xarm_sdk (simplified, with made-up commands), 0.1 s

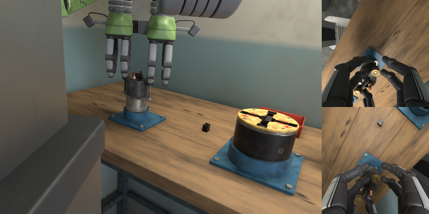R 440 -123 134, 0 1 -100, -99 -12 0, 28, tips 18 -22 146, 18 22 147, -18 21 146, -18 -21 147. L 478 -12 134, 0 0 -100, 99 12 0, 29, tips 18 22 146, 18 -22 147, -18 -21 147, -18 21 147. Camera -175 -173 274, 94 6 -34, 9 -99 7
right.set_servo_cartesian([440.3, -122.6, 134.0, 179.9, 0.4, -83.2])
right.set_gripper_position(190)
right.move_thumb(18.4, -22.0, 146.3)
right.move_index(18.4, 22.2, 146.8)
right.move_middle(-18.4, 20.8, 146.4)
right.move_ring(-18.4, -21.0, 146.8)
left.set_servo_cartesian([477.5, -11.8, 133.5, -179.9, -0.2, 96.8])
left.set_gripper_position(193)
left.move_thumb(18.1, 22.3, 146.2)
left.move_index(18.4, -22.3, 146.8)
left.move_middle(-18.4, -20.7, 146.6)
left.move_ring(-18.4, 21.0, 146.8)

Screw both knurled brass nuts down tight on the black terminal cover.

right.set_servo_cartesian([440.2, -122.7, 134.4, 179.9, 0.4, -83.4])
right.set_gripper_position(178)
right.move_thumb(18.3, -21.9, 146.3)
right.move_index(18.4, 21.8, 146.9)
right.move_middle(-18.4, 21.2, 146.3)
right.move_ring(-18.4, -20.8, 147.2)
left.set_servo_cartesian([477.7, -11.7, 132.7, -179.8, -0.1, 96.6])
left.set_gripper_position(186)
left.move_thumb(18.1, 21.6, 146.1)
left.move_index(18.4, -21.6, 146.9)
left.move_middle(-18.4, -20.6, 146.7)
left.move_ring(-18.4, 20.5, 147.0)
